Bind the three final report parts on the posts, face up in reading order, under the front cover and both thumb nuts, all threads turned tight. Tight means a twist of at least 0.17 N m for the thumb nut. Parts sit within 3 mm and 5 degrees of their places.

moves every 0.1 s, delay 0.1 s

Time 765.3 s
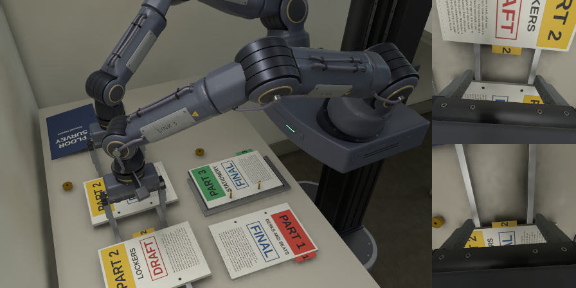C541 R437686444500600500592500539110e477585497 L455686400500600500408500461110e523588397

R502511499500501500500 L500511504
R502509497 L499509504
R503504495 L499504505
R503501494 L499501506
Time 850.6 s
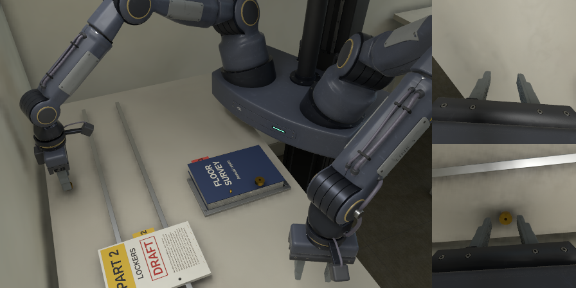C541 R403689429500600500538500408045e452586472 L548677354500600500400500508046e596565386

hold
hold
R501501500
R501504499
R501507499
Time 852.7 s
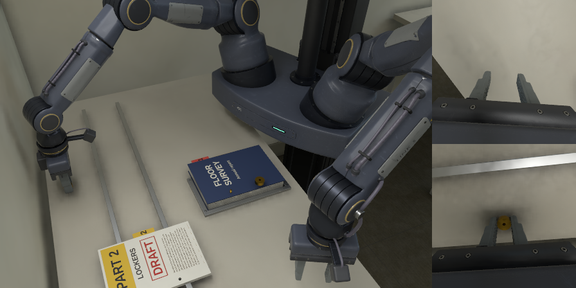C541 R404694428500600500538500408023e452589471 L548677354500600501400500508046e596565386

hold
hold
hold
R501490501
R501480501500499500500
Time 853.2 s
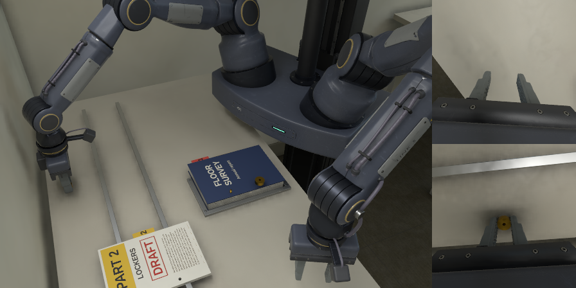C541 R404694429500600500538500408022e452589471 L548677354500600501400500508046e596565386

R505470500500494500500
R512467500500487500500
R523474499500473500500
R532487499500461500500
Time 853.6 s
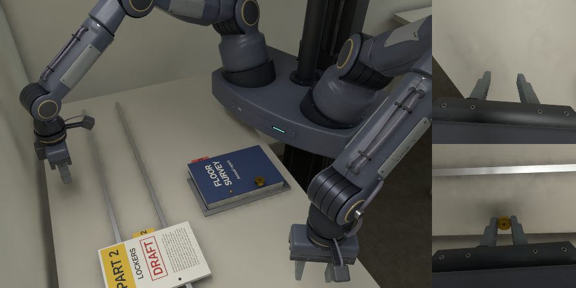C541 R405685428500600500544500410022e454580473 L548677354500600501400500508046e596565386

R537495498500455500500
R537498498500454500500
R538499498500453499500
R538499498500454499500
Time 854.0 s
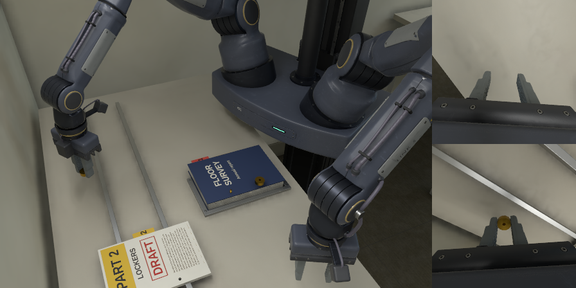C541 R421679427500600500590500455022e458571476 L548677354500600501400500508046e596565386

R537498498500454500500
R537499499500454500500
R537499498500454500500
R538499498500454500500
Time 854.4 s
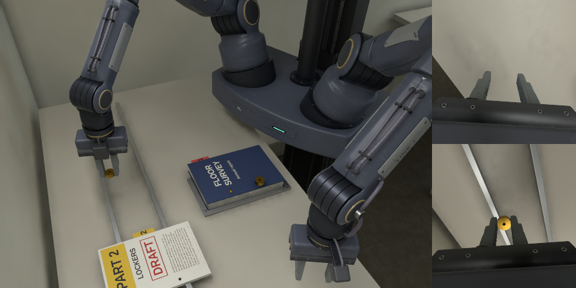C541 R434679426500600500599500514022e459566479 L548677354500600501400500508046e596565386

R536498498500455500500
R537499499500455500500
R537499499500455500500
R537499498500455500500
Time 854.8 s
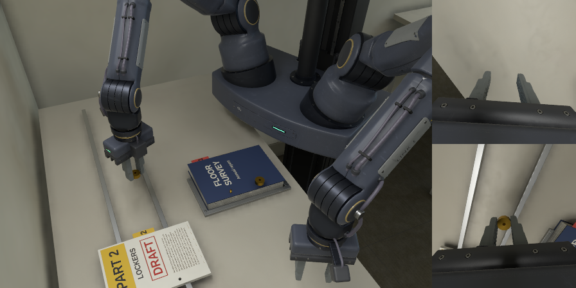C541 R453679425500600500561500579022e461564480 L548677354500600501400500508046e596565386

R537499498500454500500
R538499498500453500500
R538499498500454500500
R537499499500455500500
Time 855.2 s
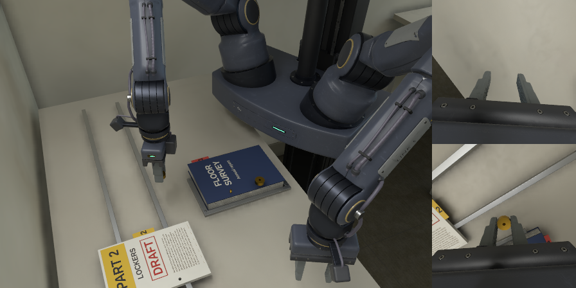C541 R468679424500600500497500600022e462564479 L548677354500600501400500508046e596565386

R536499499500455500500
R537499499500454500500
R537499498500453500500
R537499498500454500500
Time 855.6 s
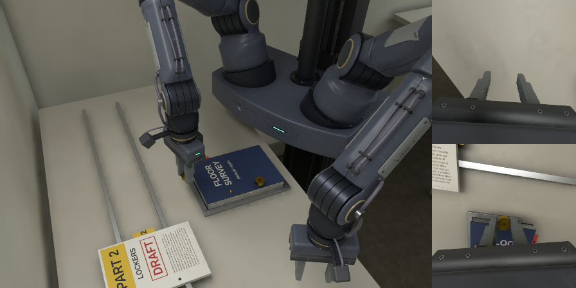C541 R484679423500600500435500576022e464565475 L548677354500600501400500508046e596565386

R537499498500454500500
R536499499500456500500
R531499499500461500500
R527499499500467500500
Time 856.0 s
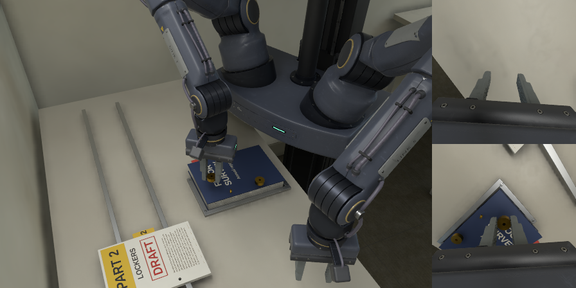C541 R500678422500600500402500518022e466568470 L548677354500600501400500508046e596565386

R520499500500475499500
R514499500500483500500
R507499500500491500500
hold
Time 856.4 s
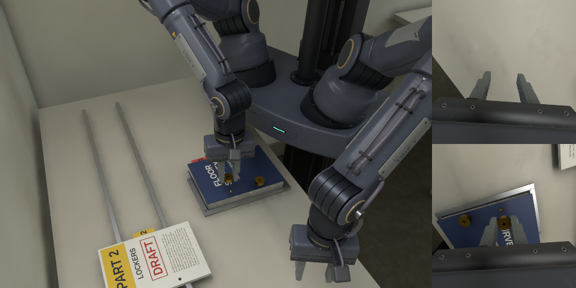C541 R509678421500600500402500479022e468571466 L548677354500600501400500508046e596565386

hold
hold
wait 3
R499499502
hold
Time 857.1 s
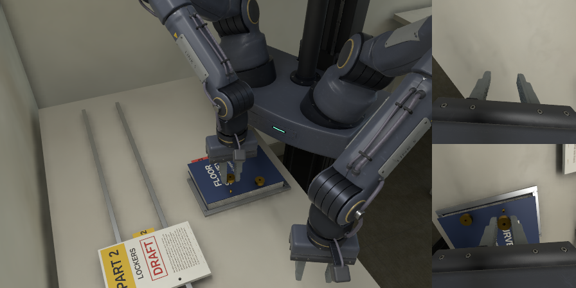C541 R510678421500600500403500476022e468571466 L548677354500600501400500508046e596565386

hold
hold
R501504499
R502509496
R502510496
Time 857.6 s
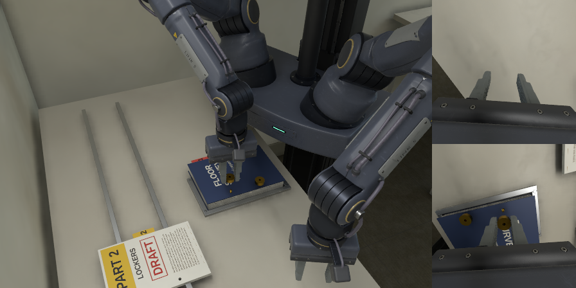C541 R510679421500600500403500476022e468571466 L548677354500600501400500508046e596565386

R502508497
R501507499 L500499502
R500505500
R500504501
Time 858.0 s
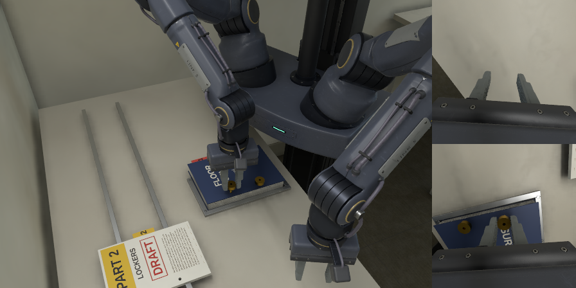C541 R510683419500600500403500476022e469574463 L548677354500600501400500508046e596565386

R500504501
R500505501
R500504501
R500502502
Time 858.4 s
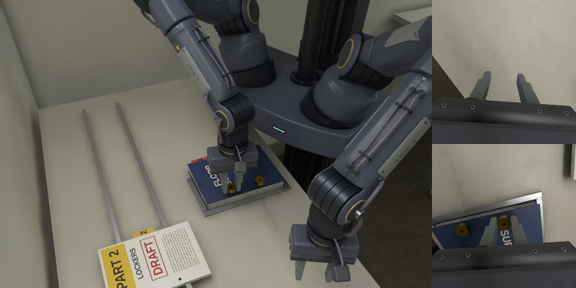C541 R510685419500600500403500476022e469575462 L548677354500600501400500508046e596565386

hold
hold
R500501502500523500500
R500501502500547500500
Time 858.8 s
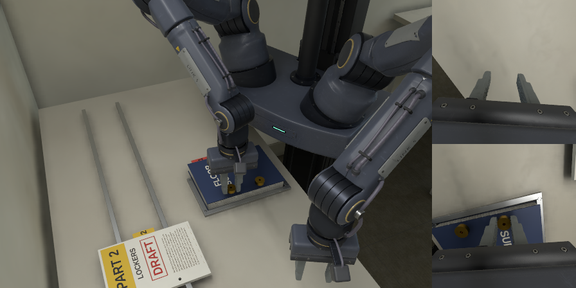C541 R510685419500600500402500480022e469576462 L548677354500600501400500508046e596565386

R500501502500557500500 L500499501
R501501502500557500500
R501501502500557500500
R501501502499559500500
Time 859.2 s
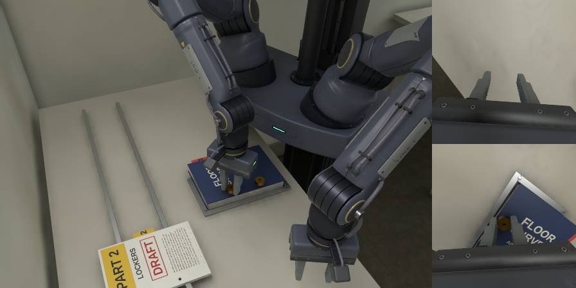C541 R510685419500600500412500548022e475571461 L548677354500600501400500508046e596565386

R501501502499558500500
R501502502500558499500
R502502502500558499500
R502502501499559500500
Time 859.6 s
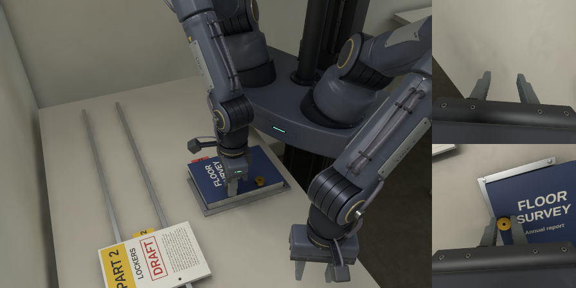C541 R510686419500600500488500599022e483566460 L548677354500600501400500508046e596565386

R502502501499559500500
R502502501499558500500
R501502501499558500500
R501502501499558499500
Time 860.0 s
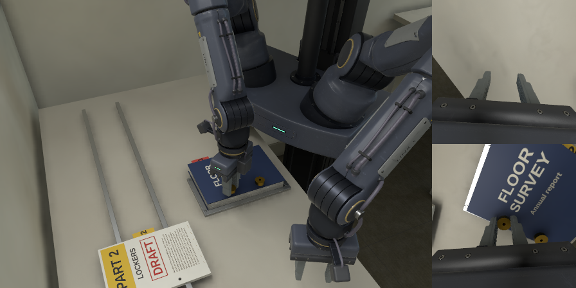C541 R510686419500600500566500575022e492562459 L548677354500600501400500508046e596565386

R501502501499559499500
R501502501500558500500
R501502501500558500500
R501502501499558500500
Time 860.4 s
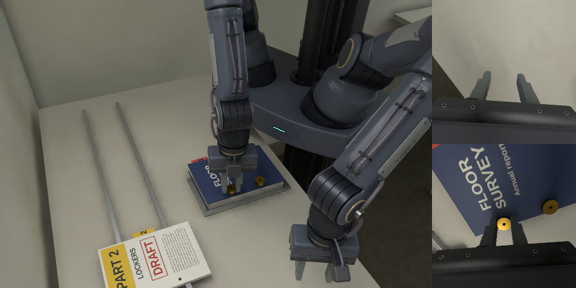C541 R510686419500600500600500499022e502560459 L548677354500600501400500508046e596565386

R501502501499557500500
R500502501500557500500
R500502501500558500500
R500502501499559500500
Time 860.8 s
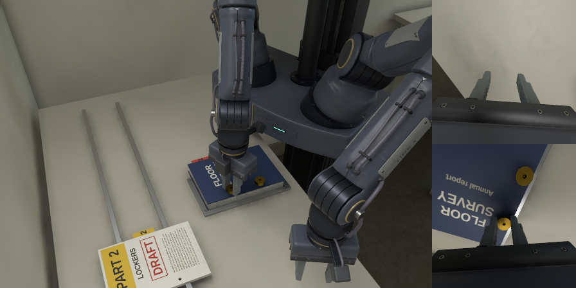C541 R510686419500600500566500425022e512559458 L548677354500600501400500508046e596565386

R500502501499558500500
R500502502500558500500
R500502502500558500500
R500502502500558500500
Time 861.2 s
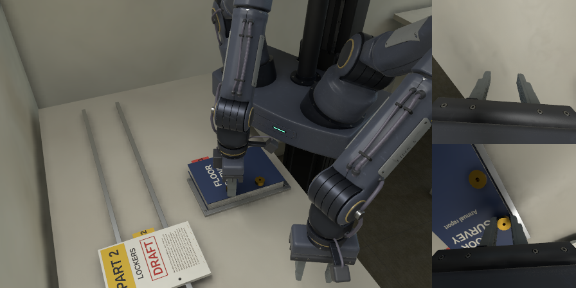C541 R510686419500600500488500401022e522560458 L548677354500600501400500508046e596565386

R500502502500559500500
R500502502500559500500
R500502503500558500500
R500502503500556500513
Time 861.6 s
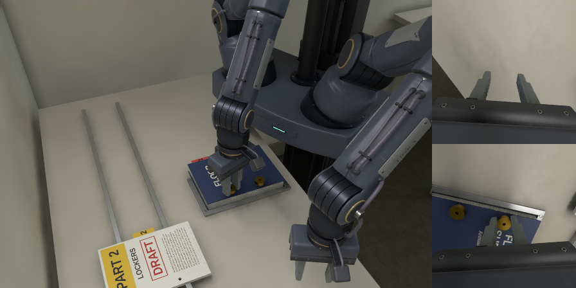C541 R510686419500600500418500443022e533563458 L548677354500600501400500508046e596565386

R500502503500543500500
R501502503500528500500
R501502503501514500500
hold
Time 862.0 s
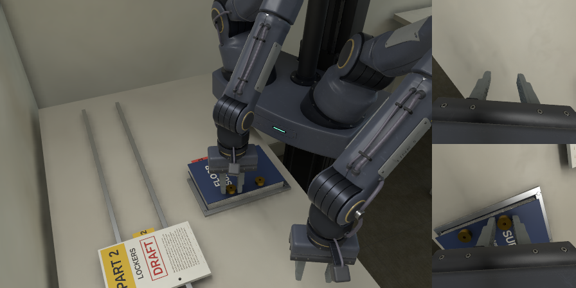C541 R510686419500600500400500491029e541566458 L548677354500600501400500508046e596565386

hold
hold
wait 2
R500499501499476500500
R500500501499451500500
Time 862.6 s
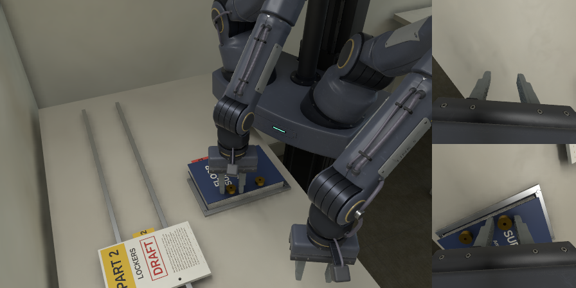C541 R510686419500600500400500493035e541567458 L548677354500600501400500508046e596565386

R499500501500440500500
R499499501500441500500
R500499501500441500500
R500499501500440500500
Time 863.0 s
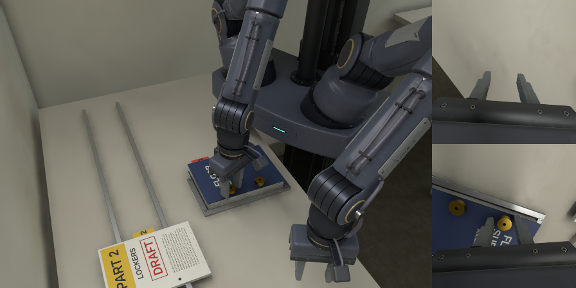C541 R510686419500600500441500419035e532563457 L548677354500600501400500508046e596565386

R500500501500441500500
R500499501500441500500
R500499501500441500500
R500500501500441500500
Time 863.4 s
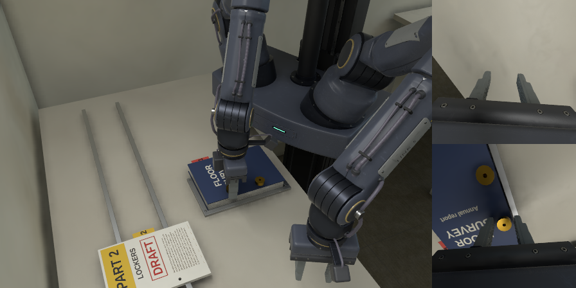C541 R510686419500600500524500403035e521560458 L548677354500600501400500508046e596565386

R500500501500441500500
R500499501500441500500
R500499502500441500500
R500500502500442500500
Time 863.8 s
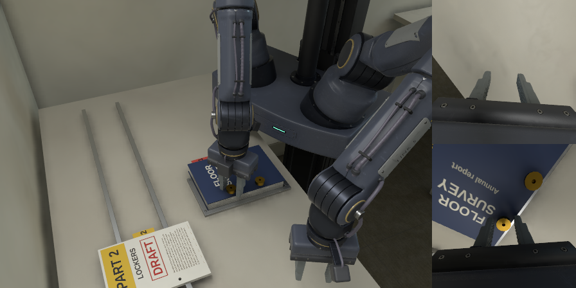C541 R510686419500600500591500458035e510559458 L548677354500600501400500508046e596565386

R500500501500442500500
R500499501500442500500
R499499501500441500500
R499500501500440500500
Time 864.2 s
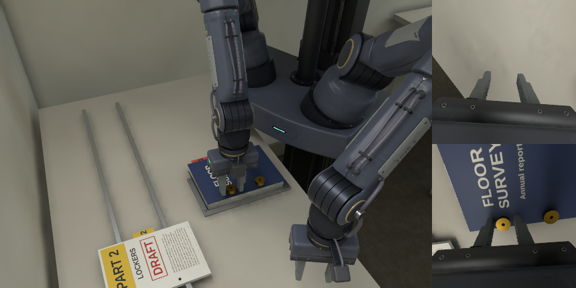C541 R510686419500600500591500542035e499560458 L548677354500600501400500508046e596565386

R500500501500441500500
R500500501500441501500
R500499501500440501500
R500499501500442500500
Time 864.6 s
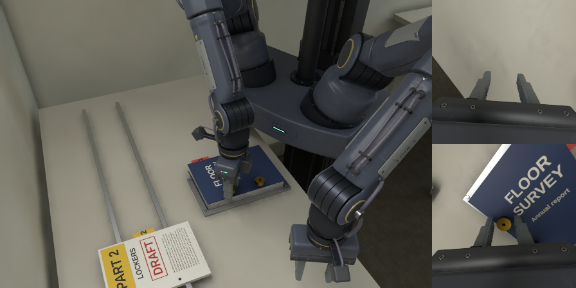C541 R510687419500600500525500597035e489564459 L548677354500600501400500508046e596565386

R500500501500441500500
R500500501500441500500
R500499501500441500500
R500499502500441500500
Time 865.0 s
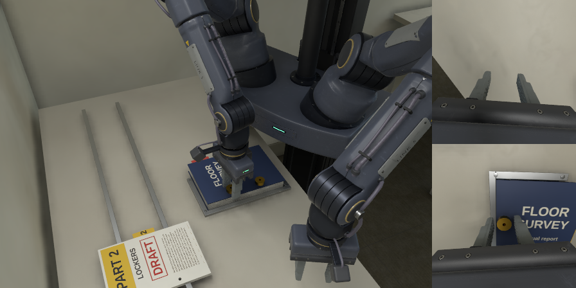C541 R510686419500600500443500582035e479569460 L548677354500600501400500508046e596565386

R500500502500440500500
R500500501500442500500
R500499501500440500500
R500499501500444500492
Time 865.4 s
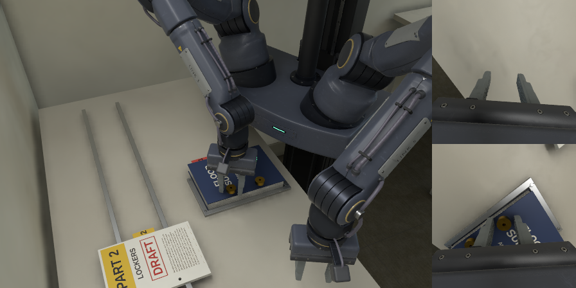C541 R510686419500600500400500507035e471574461 L548677354500600501400500508046e596565386

R500500501500456500500
R500500501500472500500
R500500501500486500500
hold
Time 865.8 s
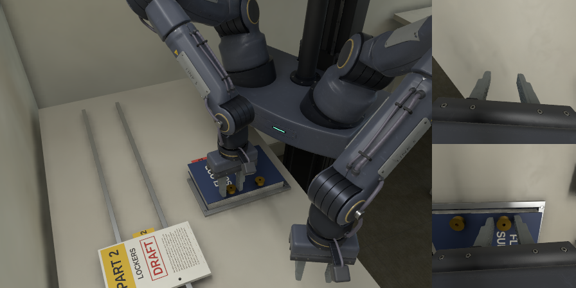C541 R510686419500600500412500453029e467578462 L548677354500600501400500508046e596565386

R500499501500500500492
hold
R500499501500500500492
hold
hold
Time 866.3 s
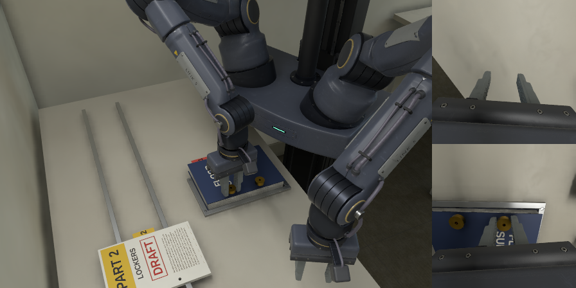C541 R510687419500600500412500452024e467579462 L548677354500600501400500508046e596565386

R500499501499525500500
R500499502499550500500
R500499502500561500500
R500499502500560500500
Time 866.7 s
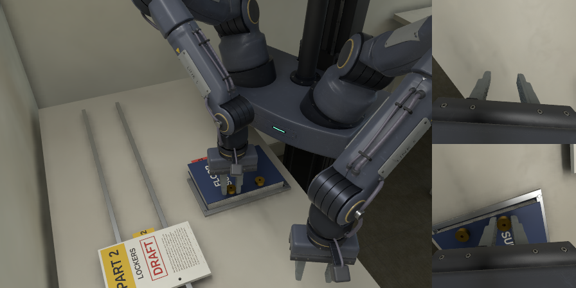C541 R510687419500600500400500496024e469576461 L548677354500600501400500508046e596565386

R500499502500561500500
R501499501500561500500
R501499501500560500500
R501499501500561500500
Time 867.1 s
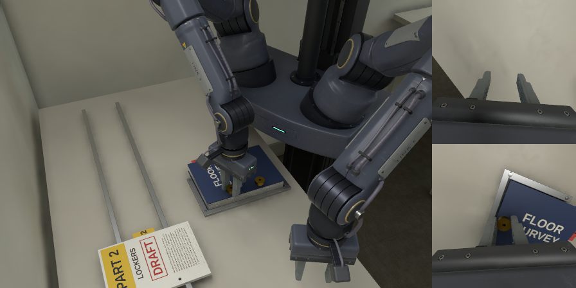C541 R510687419500600500434500575024e476570460 L548677354500600501400500508046e596565386

R501499501500560500500
R500499502499560500500
R500499502499561500500
R500499502500560500500
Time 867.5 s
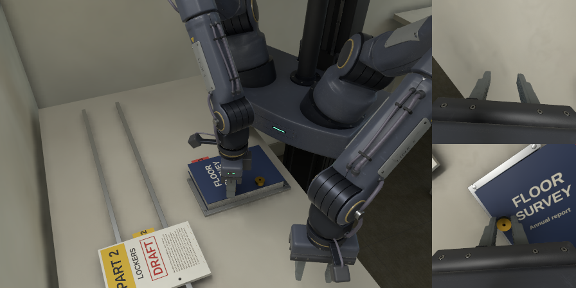C541 R510687419500600500516500599024e485565459 L548677354500600501400500508046e596565386

R500499502500561500500
R501499502500560500500
R501499502500560500500
R500499502500560500500
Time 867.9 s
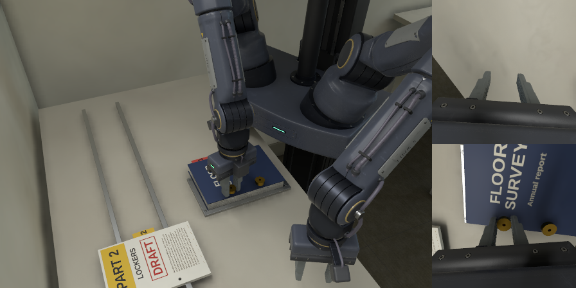C541 R510687419500600500581500558024e495562459 L548677354500600501400500508046e596565386

R500499502500560500500
R500499502500561500500
R500499502500560500500
R501499502500560500500
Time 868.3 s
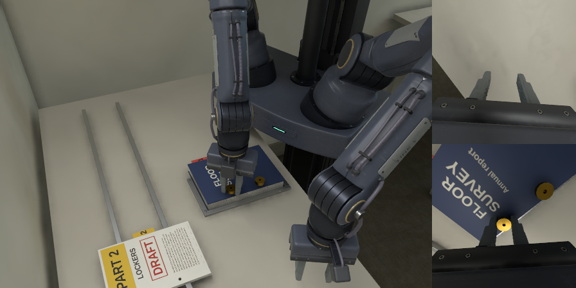C541 R510687419500600500593500463024e506560458 L548677354500600501400500508046e596565386

R501499502500560500500
R501499502500560500500
R500500502500560500500
R500500502500560500500
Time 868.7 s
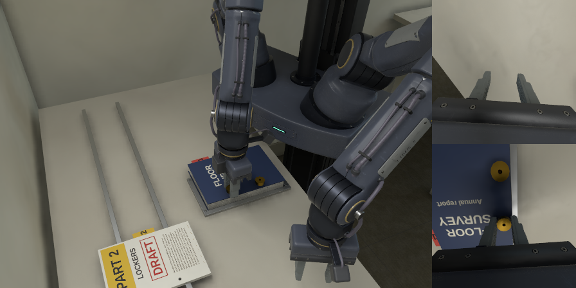C541 R510687419500600500529500404024e517560457 L548677354500600501400500508046e596565386

R500500502500559500500
R500500502500559500500
R500500502500560500500
R500500502500560500500
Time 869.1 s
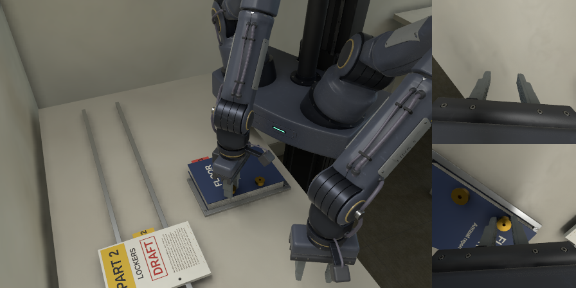C541 R510687419500600500444500417024e527562457 L548677354500600501400500508046e596565386

R500500502500560501500
R501500502500559501511
R501500502500543500500
R500500502500527500500
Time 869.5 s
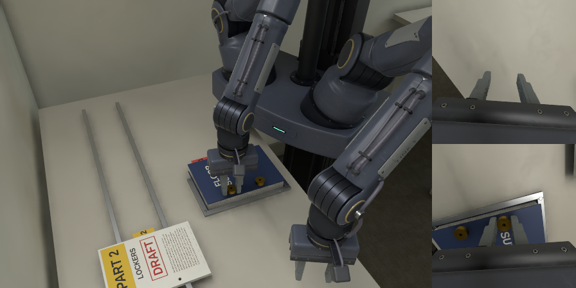C541 R510687419500600500401500487024e539566457 L548677354500600501400500508046e596565386

R500500502500513500500
R500499502
hold
hold
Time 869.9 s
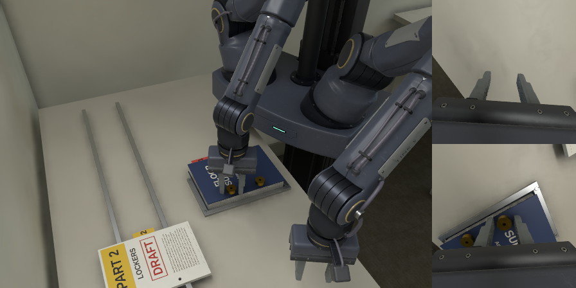C541 R510687419500600500400500504035e542567457 L548677354500600501400500508046e596565386

R500500501500500500500
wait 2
R500499501
hold
R500499501500496500500
R500499501500475500500e494497499
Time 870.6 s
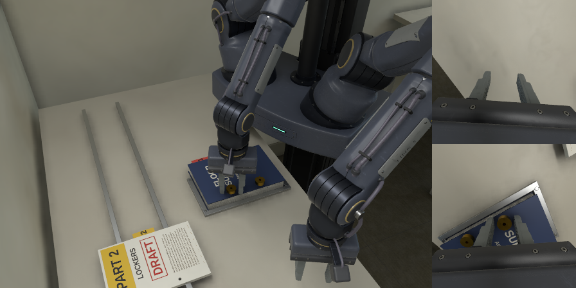C541 R510687419500600500400500504035e542567457 L548677354500600501400500508046e596565386

R500499501500453500500
R500499501500442500500
R500499501500439500500
R500499501500441500500
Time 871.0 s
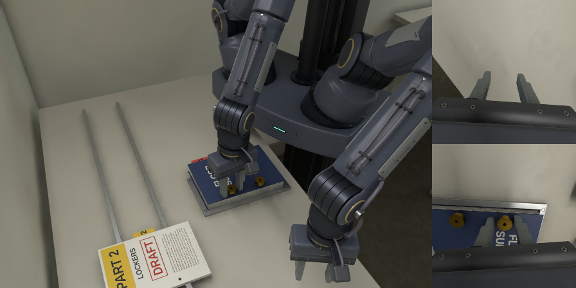C541 R510687419500600500420500440035e536564457 L548677354500600501400500508046e596565386

R500499501500440500500
R500499501500440500500
R500500501500440500500
R499500501500439500500
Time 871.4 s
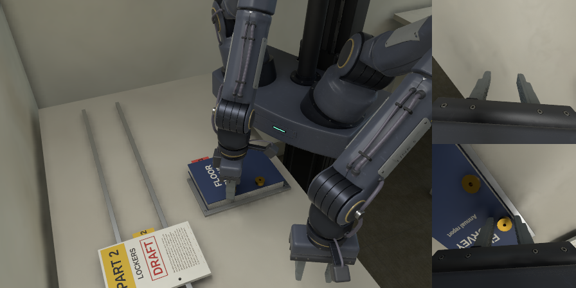C541 R510687419500600500485500401035e525561457 L548677354500600501400500508046e596565386

R500499501500441500500
R500499501500441500500
R500499502500440500500
R500499501500441500500
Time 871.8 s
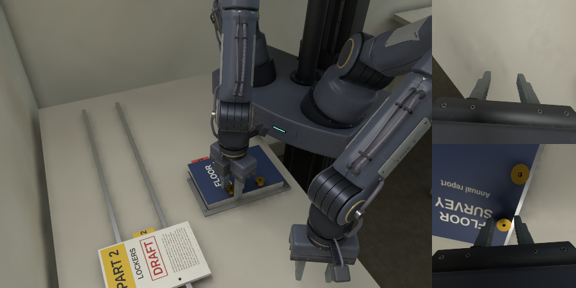C541 R510687419500600500575500434035e514560457 L548677354500600501400500508046e596565386

R500499501500440500500
R499499501500440500500
R499499501500440500500
R500500501500440500500
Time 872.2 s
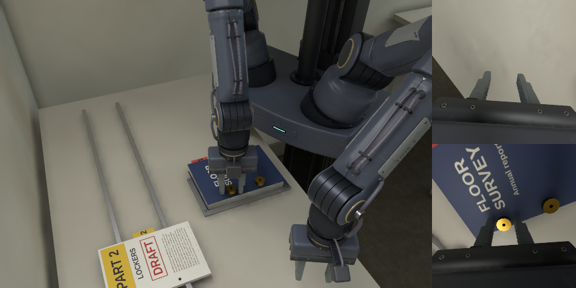C541 R510687419500600500599500517035e503560458 L548677354500600501400500508046e596565386

R500500501500440501500
R500499501500439501500
R500499502500441500500
R500500501500441500500
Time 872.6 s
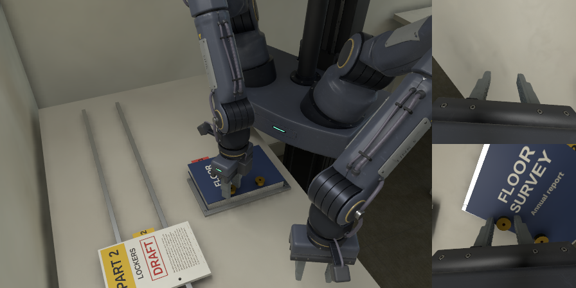C541 R510687419500600500549500587035e492562459 L548677354500600501400500508046e596565386

R500500501500439500500
R500499501500439500500
R500499501500440500500
R500500501500441501500
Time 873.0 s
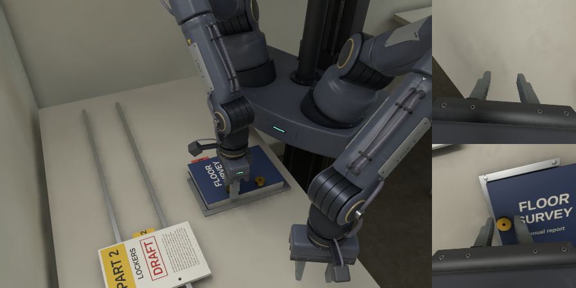C541 R510687419500600500462500593035e482567460 L548677354500600501400500508046e596565386

R500500501500441501500
R500500502500439500500
R500499502500439500500
R500499501500439500500
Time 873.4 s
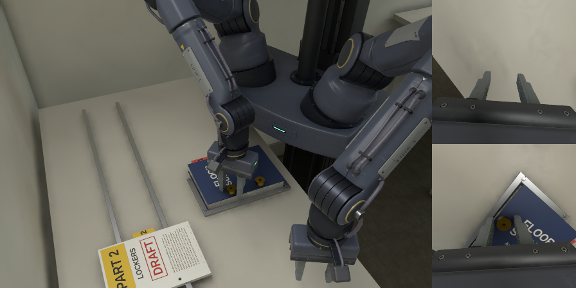C541 R510687419500600500409500541035e474572460 L548677354500600501400500508046e596565386

R500500501500442500492
R500500501500457500500
R500499501500472500500
R500499501500487500492
